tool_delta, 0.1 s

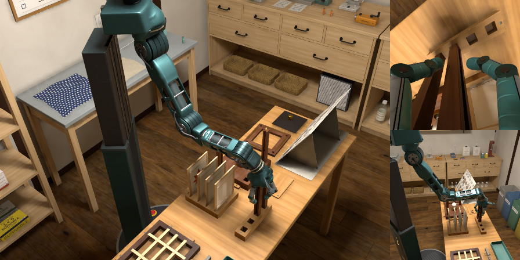R 194 1263 1109, 0 100 0, -98 0 18, 42, tips 0 -29 153, 25 15 152, -26 15 153. Base. Camera 1407, -3 63 77, 100 5 0

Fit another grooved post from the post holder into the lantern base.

R500500502500500500498t500502500i498499500m503499500 B500500500
